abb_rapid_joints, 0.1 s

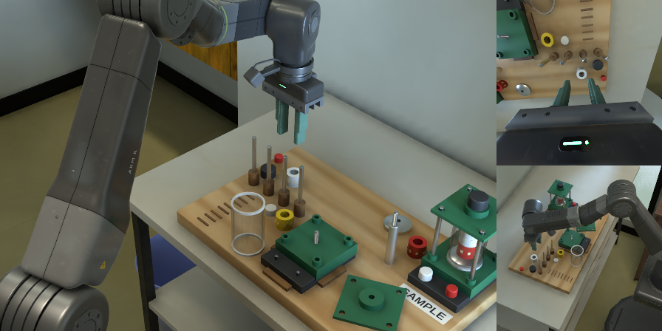R joints -22 47 62 0 72 22, 647 163 161, -1 -1 -100, 0 100 -1, 34. Torso joints 457. Base. Camera -182 -663 946, 53 60 -59, 75 -66 0
MoveAbsJ [-21.7,47.0,61.5,-0.3,71.8,21.8], vmax, fine, tool0;
g_MoveTo 34.0;
Set_torso [456.6];
Set_base [0.0,0.0,0.0];

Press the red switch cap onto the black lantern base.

MoveAbsJ [-24.4,52.5,54.0,-0.1,73.5,24.4], vmax, fine, tool0;
Set_base [-0.1,0.2,0.0];
